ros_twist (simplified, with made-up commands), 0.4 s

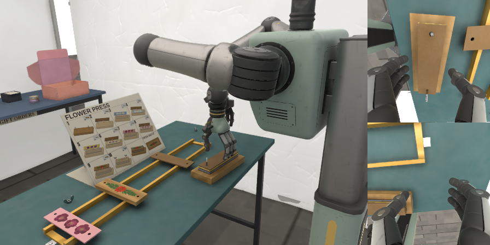R 450 -222 117, 0 -3 -100, 10 -99 3, 83, tips 0 -52 145, 23 50 147, 0 49 147, -23 49 147. L 343 -28 88, -2 0 -100, 100 -3 -2, 83, tips 0 51 145, 23 -50 146, 0 -50 146, -23 -50 146. Base. Camera -225 821 554, 62 -71 -32, -76 -65 -3

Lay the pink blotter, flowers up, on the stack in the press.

right_twist: {linear: {x: 0.000, y: 0.000, z: 0.000}, angular: {x: 0.00, y: 0.00, z: 0.00}}
right_gripper: {position: 0.084}
right_thumb: {thumb_x: 0.000, thumb_y: 0.000, thumb_z: 0.000}
right_index: {index_x: 0.000, index_y: 0.000, index_z: 0.000}
right_middle: {middle_x: 0.000, middle_y: 0.000, middle_z: 0.000}
right_ring: {ring_x: 0.000, ring_y: 0.000, ring_z: 0.000}
left_twist: {linear: {x: 0.041, y: 0.206, z: 0.073}, angular: {x: -0.02, y: 0.00, z: 0.67}}
left_gripper: {position: 0.084}
left_thumb: {thumb_x: 0.000, thumb_y: 0.000, thumb_z: 0.000}
left_index: {index_x: 0.000, index_y: 0.000, index_z: 0.000}
left_middle: {middle_x: 0.000, middle_y: 0.000, middle_z: 0.000}
left_ring: {ring_x: 0.000, ring_y: 0.000, ring_z: 0.000}
cmd_vel: {linear: {x: 0.000, y: 0.000}, angular: {z: 0.000}}
